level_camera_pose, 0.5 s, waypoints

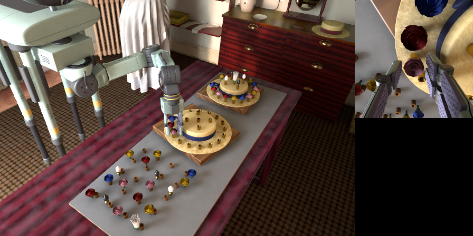R -9 742 837, 5 98 -17, 96 0 28, 38. Base. Camera 1639, 1 63 78, 100 -1 0
R498685459505598483596500528038 B500500500

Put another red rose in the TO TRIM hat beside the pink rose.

R498682459505598483597500526038
